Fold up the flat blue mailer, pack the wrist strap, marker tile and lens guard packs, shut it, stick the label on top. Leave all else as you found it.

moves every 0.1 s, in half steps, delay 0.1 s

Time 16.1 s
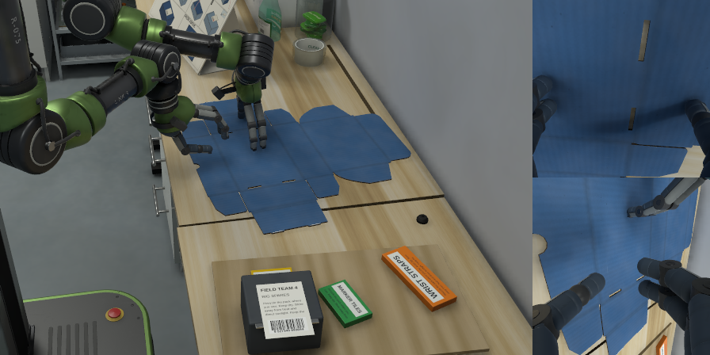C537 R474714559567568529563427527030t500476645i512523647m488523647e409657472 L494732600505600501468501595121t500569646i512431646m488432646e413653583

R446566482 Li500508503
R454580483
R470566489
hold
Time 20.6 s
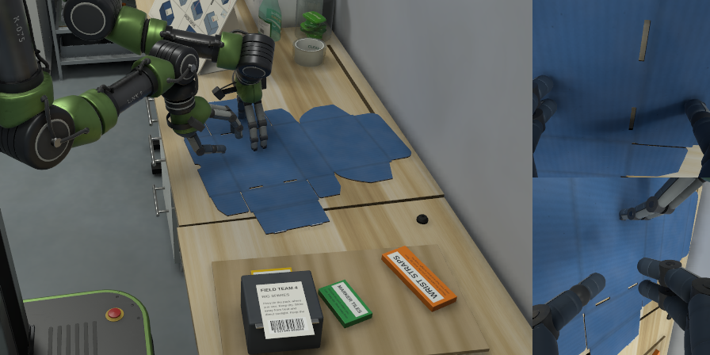C537 R483715561562570535561429534029t500477645i512523647m488523647e411657476 L494732600506600501467501595120t500569646i512431647m488432646e414653583

R562518512488438514500
R557520511489442512500 Li500518504
R547522508491450511500
R536520506492462510500 Lt500493501
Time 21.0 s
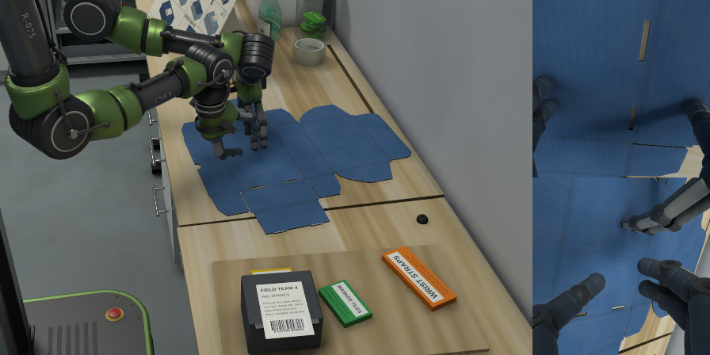C537 R492718564545576547552435556029t500477645i512523647m488523647e418657483 L494732600506600501467501595120t500569646i512431647m488432646e414653583

hold
Li500518504
hold
hold
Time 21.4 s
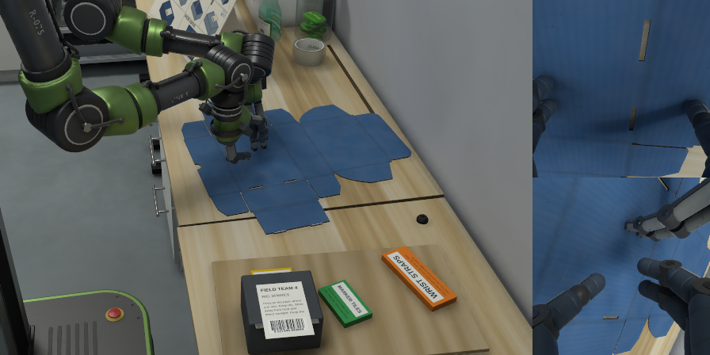C537 R495720564536579550546438564029t500477645i512523647m488523647e423656487 L494732600506600500468501595120t500569645i512431646m488432646e413653583

Li500519504
hold
R507500495499496498500 L490514500
R523502484496486498500 L490488500t500493503
R546504468492474499500 L495468506504502502500i500519504
R572506447487458499500 L504458527493500497500
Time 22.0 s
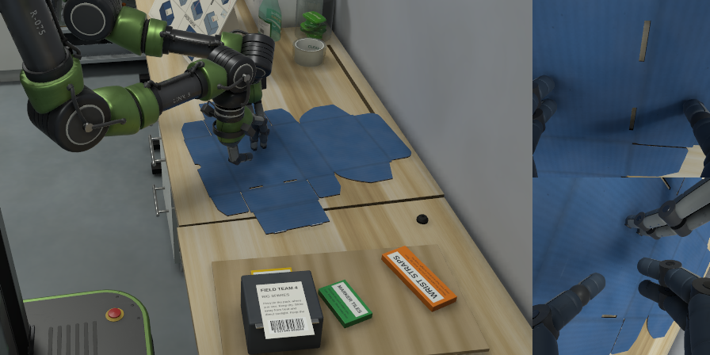C537 R497720563534579551544439566029t500477645i512523647m488523647e423656487 L494731599505600501468501595115t500566646i512435648m488432646e413653583

R591508431484444499500 L516458547483500493500t500502499i500505501
R603508420482436498500 L525464563474498487500t500505498i500489498
R608510414480432497500 L528470571470498485500t500506498i500485497
R611510412480430497500 L530474574467498484500i500487497
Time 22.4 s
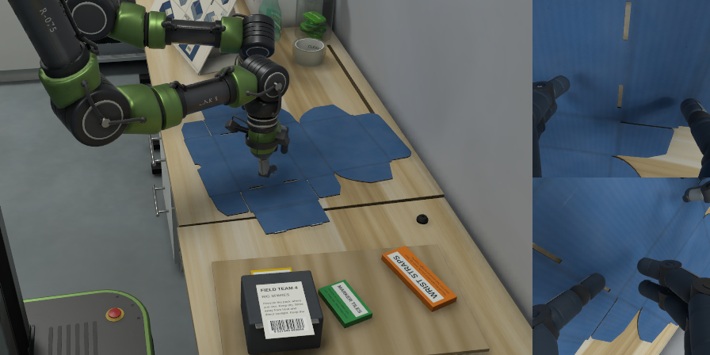C537 R510722554520583552523444580029t500477645i512523647m488523647e431654490 L496725606509599492468510594112t500566646i512442649m488432646e412654585

R610510410480430497500 L530474577467498484500
R610510410478430496500 L528476578467498484500
R604510415480434497500 L526478572468498486500
R587508426482444495500 L522480563472498488500
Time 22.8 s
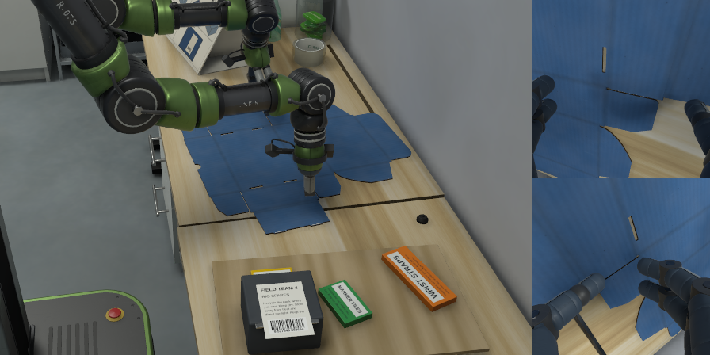C537 R527724540503588548491452587029t500477645i512523647m488523647e445649492 L501722617516595475468529590119t500569646i512432647m488432646e414652590

R565510442486458498500 L516492547480498492500
R538522464490474497500 L508510529
R515532480 L499526513495500496500
R500532490 L494530502
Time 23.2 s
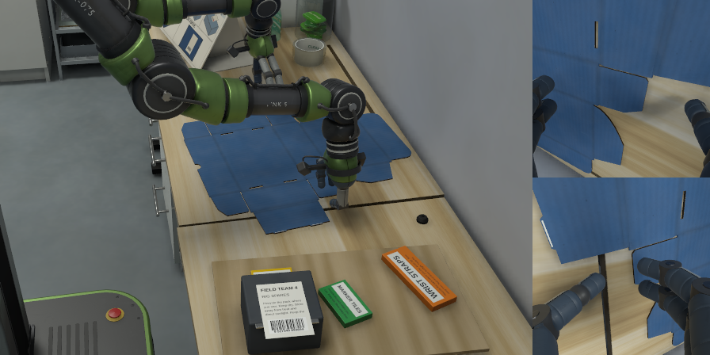C537 R537726532494591542471459586029t500477645i512523647m488523647e458642494 L504721624520591465469540586120t500569646i512432647m488432646e418651596

R491526494 L490526497
R487514495500500500500 L487516495
R480508492 L480508492
R466504487t500499501 L472502488
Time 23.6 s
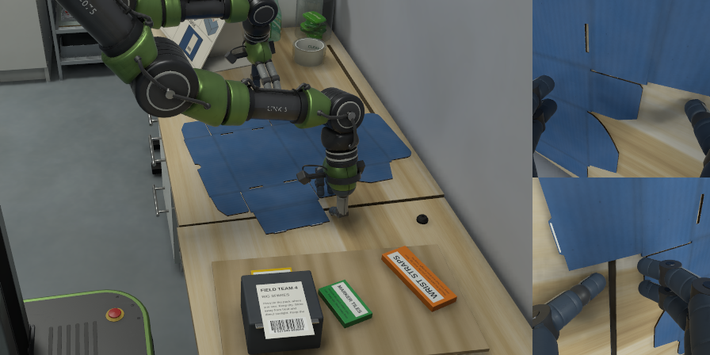C537 R537730531494591541469459586029t500477645i512523647m488523647e459642494 L503725624521591464469541586120t500569646i512432647m488432646e418651596

R452502480500502500500t500498501 L461500483500502500500
R438502475500504500500 L453500479500504500500
R430502471500506500500t500497501 L448500475
R427502469501506502500t500496501 L447500474498506501500
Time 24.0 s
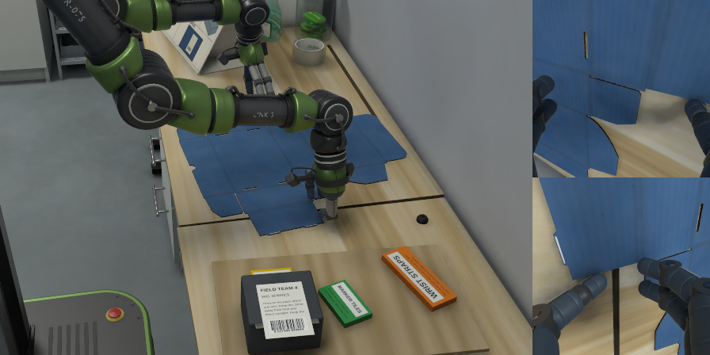C537 R530730528494591541470459586028t500478645i512523647m488523647e452646491 L497725622521591465470540587120t500569646i512432647m488432646e413653594

R424502468501506502500 L447500474498506501500
R423502466501506502500t500496501 L447500474498506501500
R427502469501506502500t500496501 L451500476500506500500
R436504472501506502500t500495501 L458500478
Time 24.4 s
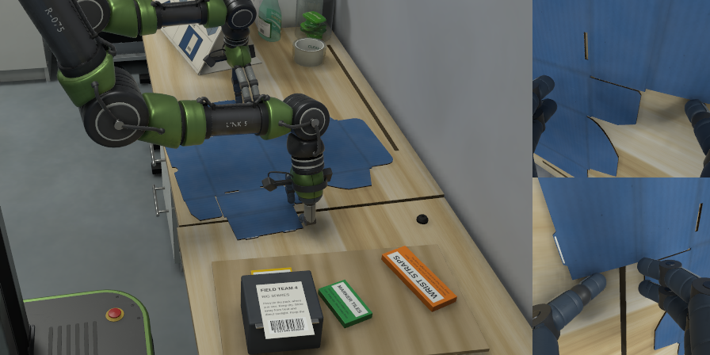C537 R520730524496591541473459587029t500477645i512523647m488523647e440652487 L490725618519591464473541587120t500569646i512432647m488432646e405655591

R451504479 L467500484500504500500
R466504487 L480500489
R480504492
hold
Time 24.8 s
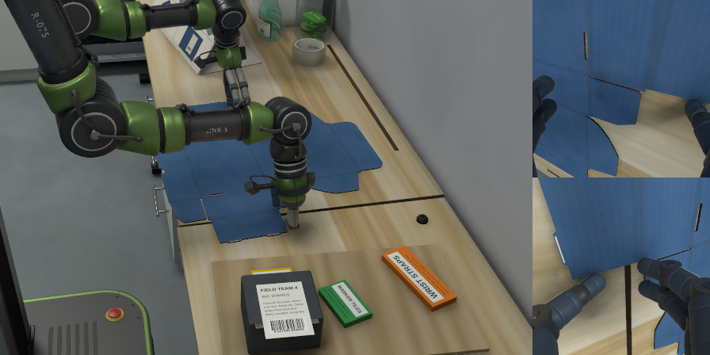C537 R513730521496591542475459588029t500477645i512523647m488523647e432654483 L485725616519591464475540588120t500569646i512432647m488432646e400656588

Rt500495502
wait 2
R494500499t500494501 L497496500
R494490499e500486500 L497486500e501486502
R494474499e500470500 L499468498e501470502
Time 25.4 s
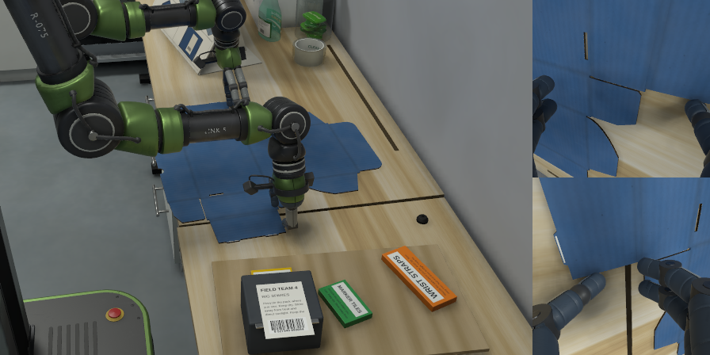C537 R513730521496591541475459588029t500477646i512523647m488523647e431655483 L485725616518591464475540588120t500569645i512432647m488432646e399656588

R496458498e501454502 L499454498e503454500
R499452498t500501500e503450500 L499452498e503450500
R499462498t500504499e503462500 L499462498e503462500
hold
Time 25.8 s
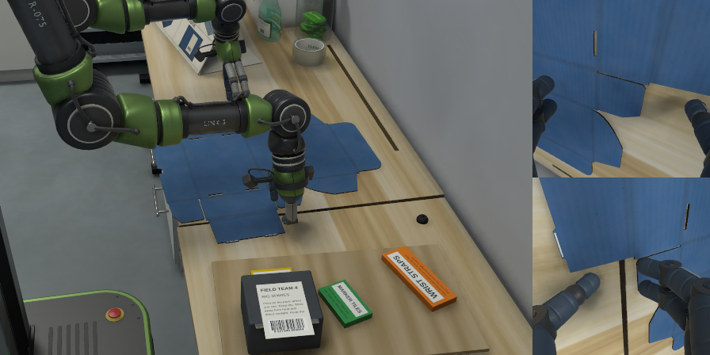C537 R512725520496591542475459588034t500472646i512523647m488523647e431650483 L485720616519591463475540588120t500569645i512432647m488432646e399651588

hold
hold
Rt500501500
L497498500
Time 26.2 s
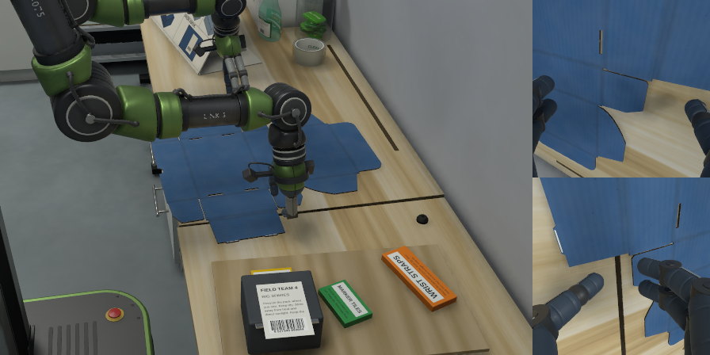C537 R512722520496591542475459588031t500475645i512523647m488523647e431647483 L485717616519591463475540588120t500569645i512432647m488432646e399648588

hold
hold
R482496503502508499500 L495502489506500501500
R459494507506522498500 L490506473512500504500
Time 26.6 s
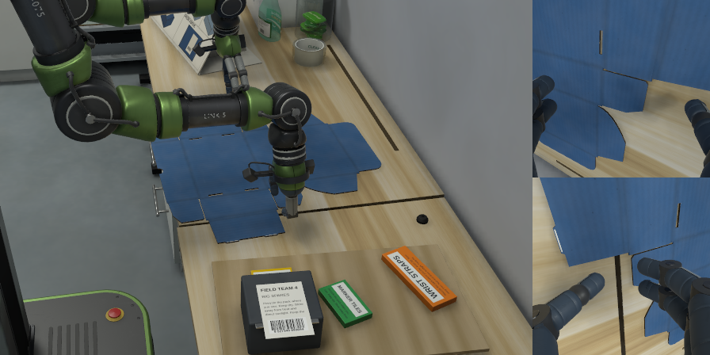C537 R512722520496591542475459588030t500476645i512523647m488523647e431647483 L484717616519591463475540588120t500569645i512432647m488432646e399648588

R421488516512542496500 L484516445523500508500
R382484524519562496500 L472524419535500512500
R353480530525578494500 L465536402545500515500
R336478535528586495500 L462544397549500517500
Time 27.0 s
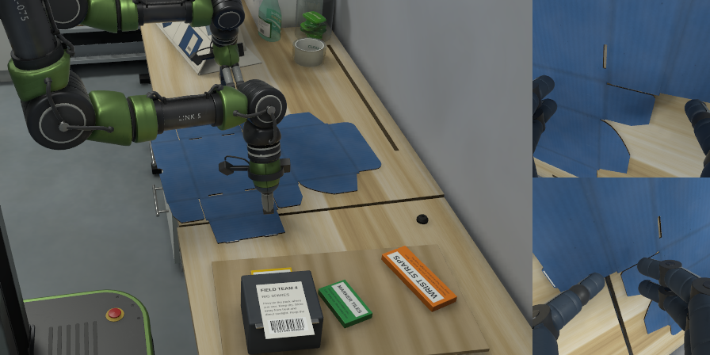C537 R501721524507588547494454588030t500476645i512523647m488523647e421649479 L482720608514596475473528592120t500569645i512432647m488432646e396649586

R333482541528590495500 L464546410548500515500
R335488550528590495500 L471542428541500513500
R339496557528590495500 L480536451529500509500
R343502562530590494500 L488532472
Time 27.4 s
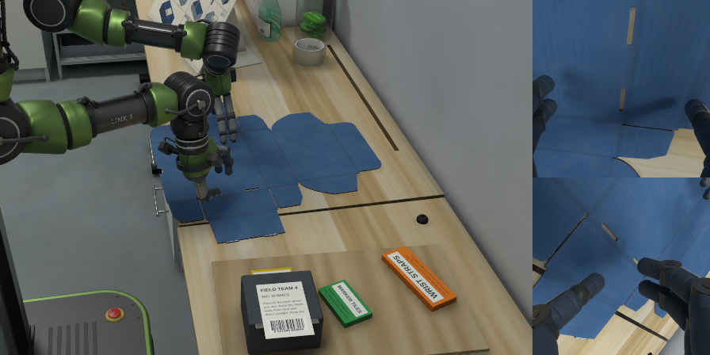C537 R477718531534580549530441575030t500476645i512523647m488523647e398648466 L477727595506600499472503596120t500569645i512432647m488432646e394649583

R345508565530588494500 L494528487
R350514569528584495500 L497526495
R360522569523576494500 L497524500
R385528566518564495500 L499524498
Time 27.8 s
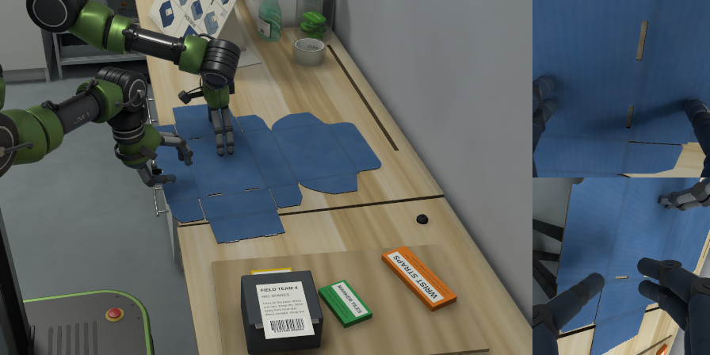C537 R455719540558572539556431546030t500476645i512523647m488523647e398645451 L476731593505600503472498596120t500569645i512432647m488432646e396649582

R415530557511548495500 L497528500
R449522538508530497500
hold
hold
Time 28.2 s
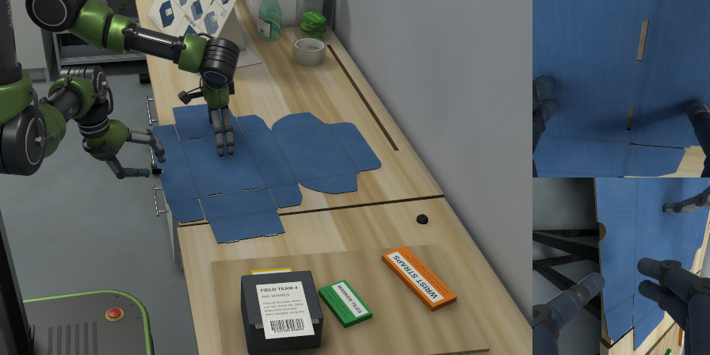C537 R442723548569568527563426526030t500476645i512523647m488523647e409647455 L476732593505600501472501596120t500569645i512432646m488432646e397649582

R498502504
hold
hold
L497524500t500499501i500500502
R503506500
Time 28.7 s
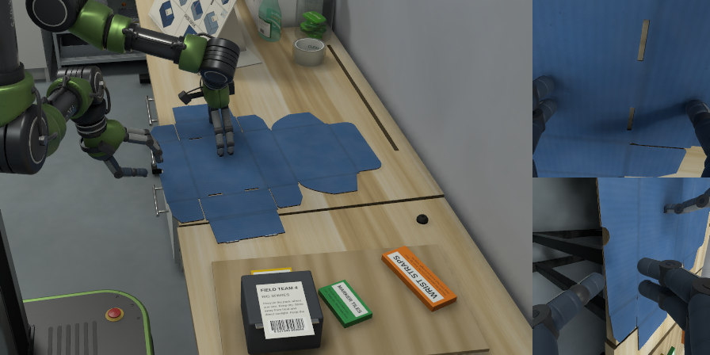C537 R441723549569568526563426525030t500476645i512523647m488523647e409647456 L476732593505600500472501596121t500570645i512432646m488432646e397649582

R506520501 Lt500498501
R514538502
R525554507
R537558511500500503500
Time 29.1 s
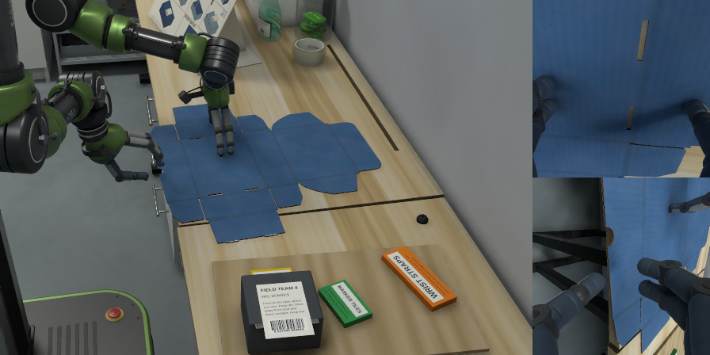C537 R442726549569568526563426525030t500476645i512523647m488523647e409648457 L476732593505600500472501596120t500569646i512432647m488432646e397649582

R544546513
R544522513
R534488510498496501500
R523464505498492501500
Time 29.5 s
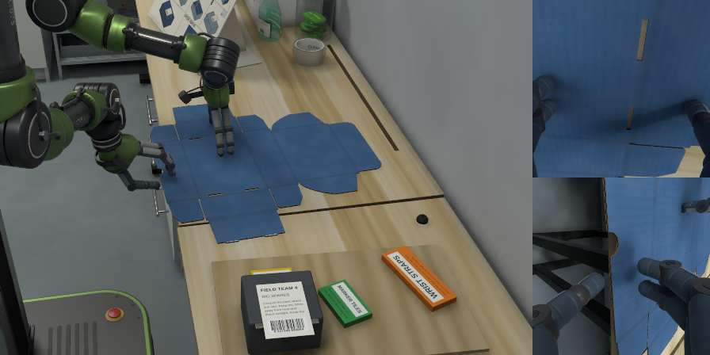C537 R448733551568568526564427525030t500476645i512523647m488523647e408648462 L476732593505600500472501596120t500569646i512432647m488432646e397649582

R516452506497488502500 Lt500498500
R516450506498484504500
R526450509496480505500
R538450512496476505500t500505499
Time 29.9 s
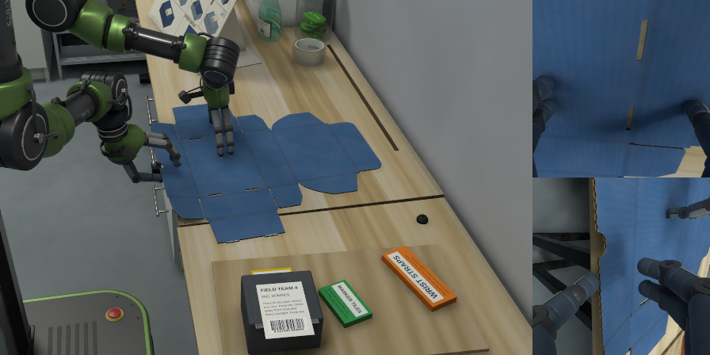C537 R450726551565570529563428530035t500471646i512523647m488523647e407648461 L476732593505600500472501596120t500569645i512432647m488432646e397649582

R552452518495472506500t500507499
R561456523496470508500t500508498
R569462525496468508500t500509498 Li500501501
R573470527496466508500t500510498
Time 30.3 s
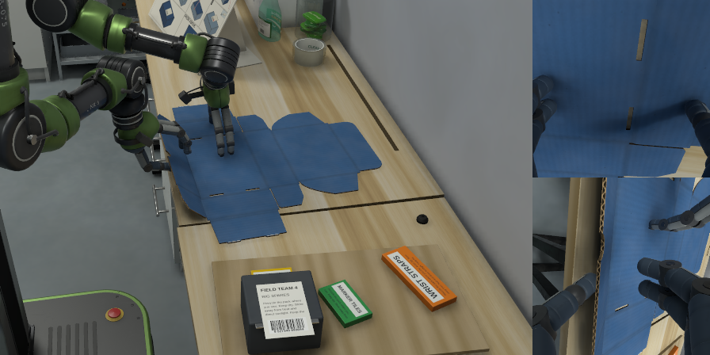C537 R457720554558573536561432541034t500472646i512523647m488523647e406648462 L476732593505600500471501596120t500569645i512431647m488432646e397649582

R574482526495466506500t500509498 Lt500499501
R574494526495466506500 Li500502501
R568506523495470506500t500507499
R559512522495472506500t500506499
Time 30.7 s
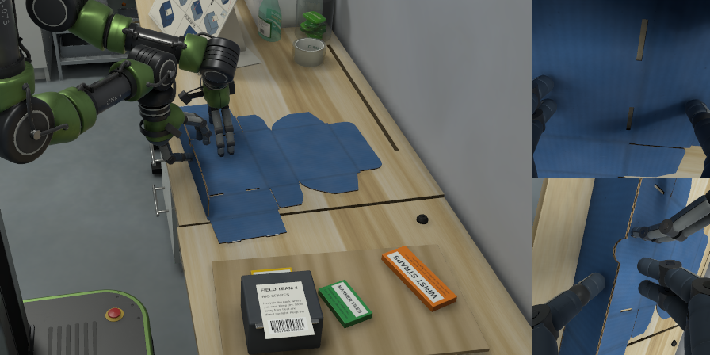C537 R466717557547576544555436553030t500476645i512523647m488523647e406649468 L476732593505600500471501596120t500569645i512432647m488432646e397649582

R550518519496476505500
R540518516498482504500
R527514510498488501500t500503499
Rt500501500
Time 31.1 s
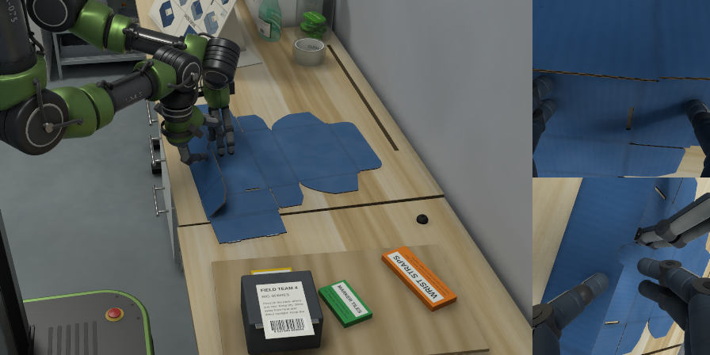C537 R473720560539579547551438560026t500480644i512523647m488523647e410649475 L476732593505600500471501596120t500569645i512431646m488432646e397649582

hold
Rt500499501
R507504503500500500500t500498501 Li500503501
Rt500498501
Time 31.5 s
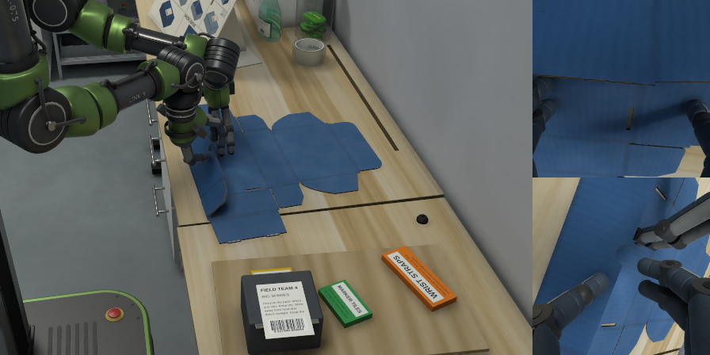C537 R474720560538579548549439562026t500480645i512523647m488523647e411649476 L476732593505600500471501596120t500569645i512431646m488432646e397649582

Rt500497501
R505500497500496500500 Li500503502
R500490483500490500500t500496501
R492478464497478500500t500496501
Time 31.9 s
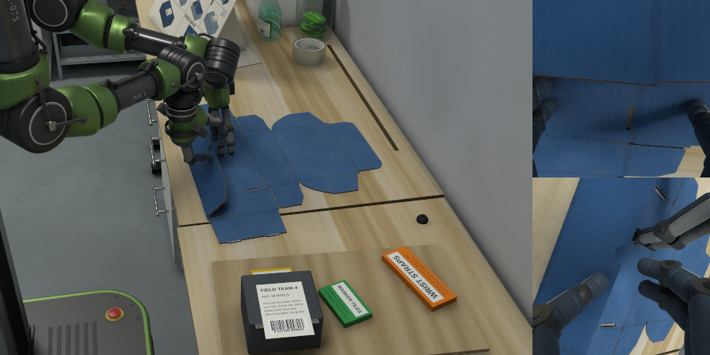C537 R474719560538579548549439562027t500479645i512523647m488523647e411649476 L476732593505600501471501596120t500569645i512431646m488432646e397649582

R483464441496466501500t500496501
R475458422498452501500t500497501
R467462411506442498500 Li500504503
R462474404515432497500
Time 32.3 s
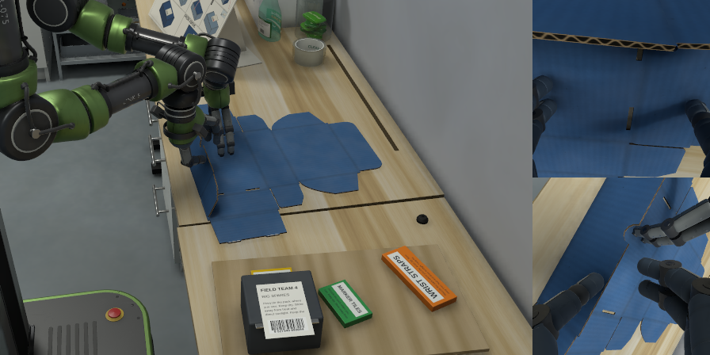C537 R471714552528580553538440570031t500475646i512523647m488523647e407649471 L476732593505600501471501596120t500569645i512431646m488432646e397649582

R456494399525426494500
R459514400533422494500 Li500504502
R471534403535418495500
R486544414535422497500t500501500
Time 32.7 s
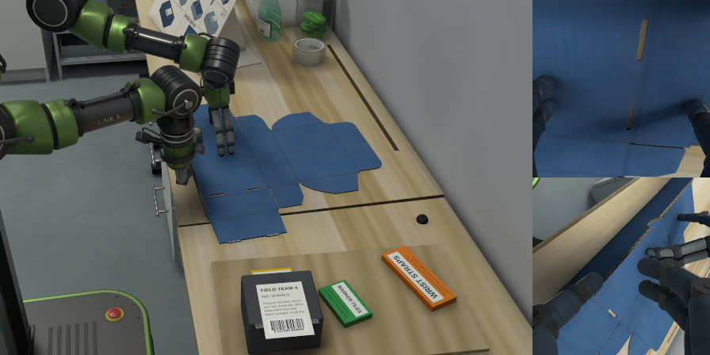C537 R464713537506571570509430571032t500474646i512523647m488523647e394647463 L476732593505600500471501596120t500569645i512432647m488432646e397649582

R499550430529432499500 Lt500498501
R514542446520448501500
R527522466512468499500
R543502484
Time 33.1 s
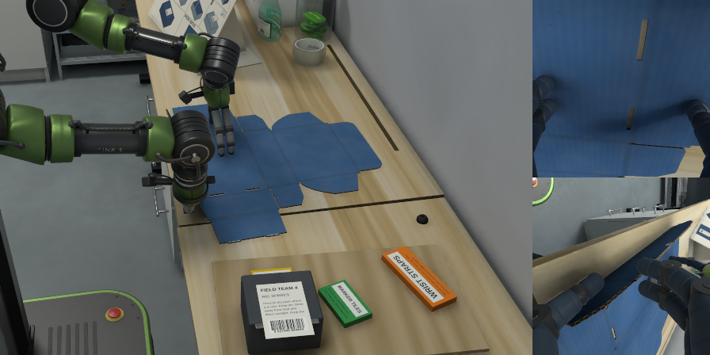C537 R463720526481560578486420558031t500475646i512523647m488523647e392647469 L476732593505600500471501596120t500569646i512432647m488432646e397649582

R553488502
R557482519500496500500 Li500504501
R555480537t500501499
R550480550
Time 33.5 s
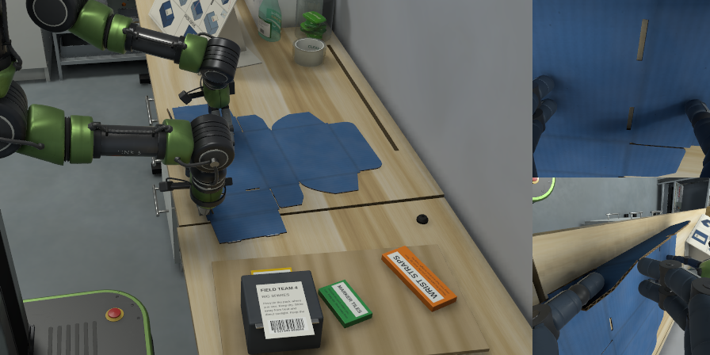C537 R470718526477559577483419556031t500475646i512523647m488523647e399649472 L476732593505600500471501596120t500569646i512432646m488432646e397649582

R539482563497500500500
R525486570494500499500
R509490575490500497500
R491496575487500495500t500502500
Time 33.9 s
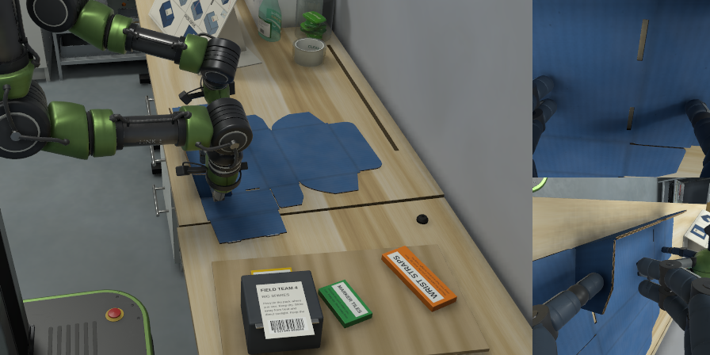C537 R476716535477560576483420558031t500475645i512523647m488523647e407649474 L476732593505600501471501596120t500570646i512432646m488432646e397649582

R476502571484500494500t500502500
R468506562484500494500t500502500
R461510549485500496500t500502500 Lt500497500i500505502
R460512538488500496500 Li500505503
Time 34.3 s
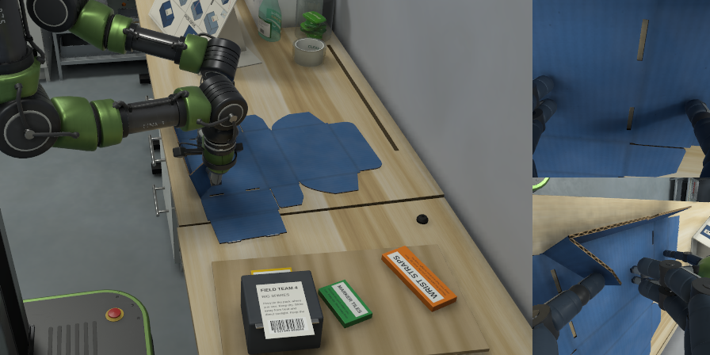C537 R473716545479567571481426564030t500476645i512523647m488523647e409649474 L476732593505600501471501596120t500569646i512432646m488432646e397649582

R461512525489500498500
R468510517490500497500 Lt500497501
R480508509
hold
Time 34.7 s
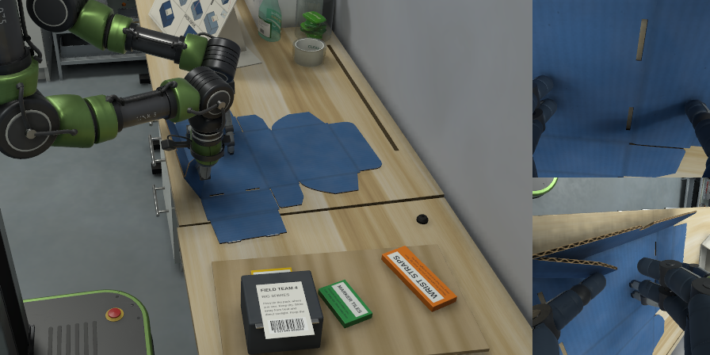C537 R467717550480572567479430569029t500477645i512523647m488523647e408649473 L476732593505600500471501596120t500569645i512431646m488432646e397649582

R497502502t500499500 L496524498
Lt500497502i500506503
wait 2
Rt500499500 Li500506502
hold
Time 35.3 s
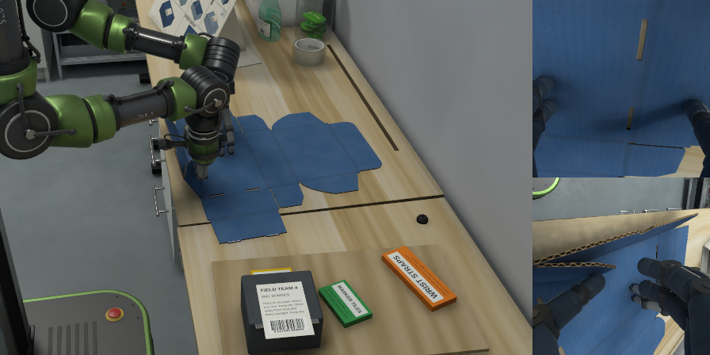C537 R466718550480572566479431569030t500477645i512523647m488523647e407649473 L476732593505600500471501596120t500569646i512432647m488432646e397649582

R509494499
R523476494498504501500 Lt500497501
R545452483497506500500t500499500
R570426463494508499500
R596424445493510500500
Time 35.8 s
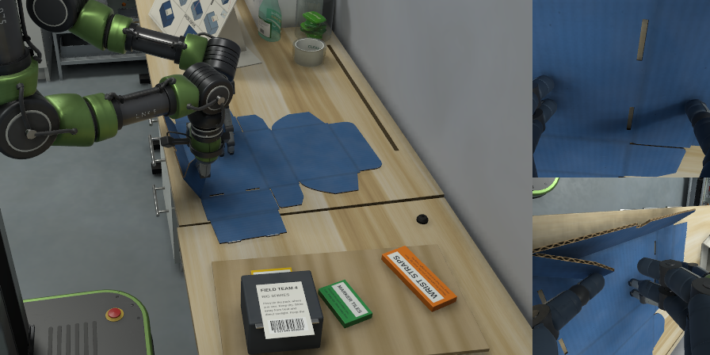C537 R469715549481572566480431570030t500476645i512523647m488523647e408649473 L476732593505600500471501596120t500569646i512432647m488432646e397649582

R622450434493512500500 Li500506502
R643490431493514500500t500501500
R655530435492514499500
R656560444492514499500
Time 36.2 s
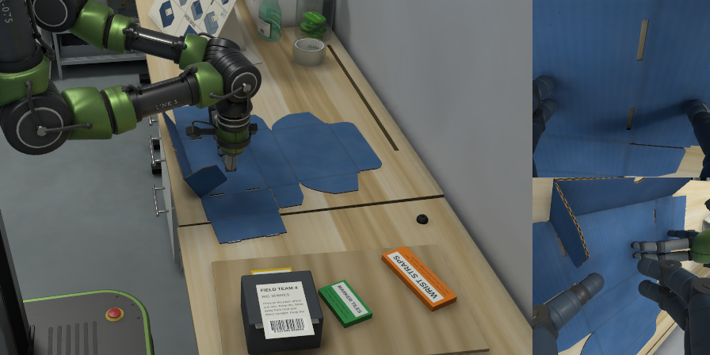C537 R485706540485575565484433573031t500475645i512523647m488523647e414649477 L476732593505600500471501596120t500569646i512432646m488432646e397649582

R650588456490514497500
R635602469490512497500
R610598479493510497500
R581580490493508497500
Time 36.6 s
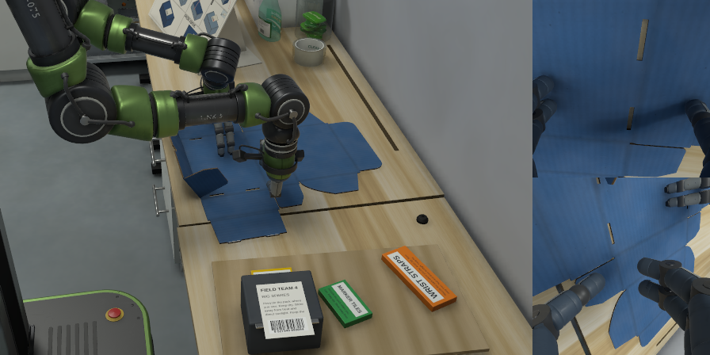C537 R508717533490577563489436576030t500476645i512523647m488523647e432647483 L476732593505600500471501596120t500569646i512432646m488432646e397649582

R546558502
R517538517 Lt500496500
R497522531
R491510536 Li500507503
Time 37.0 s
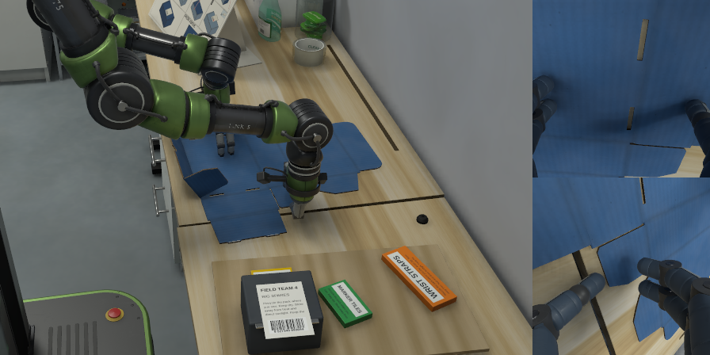C537 R518728532492579561491438578030t500476645i512523647m488523647e444642486 L476732593505600500471501596120t500569645i512432646m488432646e397649582

R494502526
R496496515 Lt500496502
R496498512
R497494510
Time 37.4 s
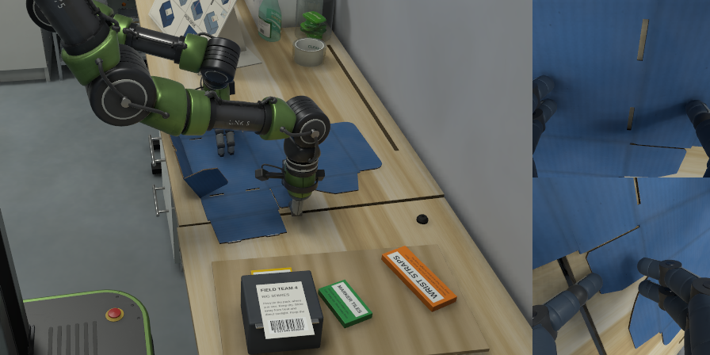C537 R517728535493579560491439579033t500473646i512523647m488523647e444642488 L476732593505600500472502596120t500570644i512432646m488432646e397649582

R497490510t500504500 Lt500495502
R497482510t500506499
R495476511t500508499 Lt500495502
R495470513t500510498
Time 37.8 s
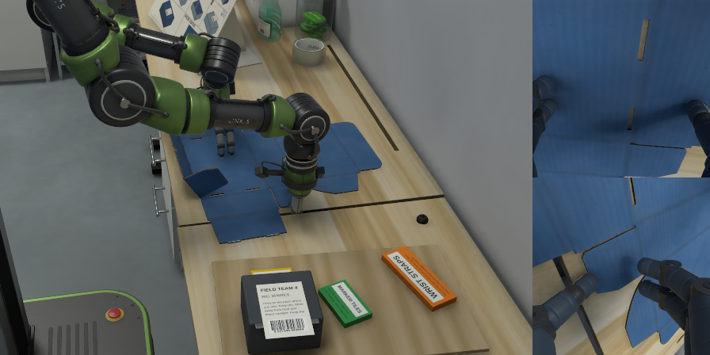C537 R517727536493580560490439579036t500470647i512523647m488523647e444643488 L476732593505600500472502596120t500570645i512432647m488432646e397649582

R494464519t500511498
R491460526t500512498 Lt500495502
R490460534t500513498
R488466538t500513497 Li500506502
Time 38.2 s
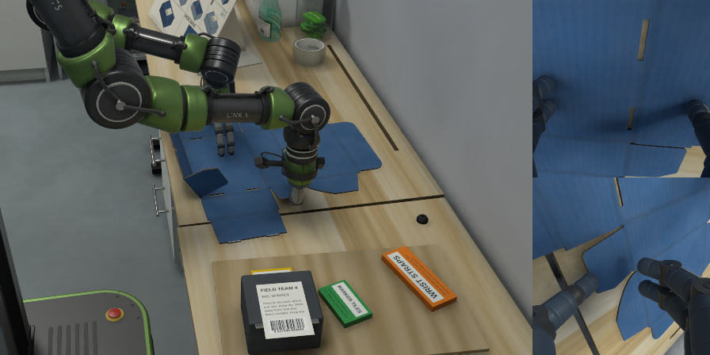C537 R517722537493580560490440579035t500471646i512523647m488523647e442643487 L476732592505600500472501596120t500570645i512432647m488432646e397649582

R490478534t500514497 Lt500494502
hold
hold
Rt500500501
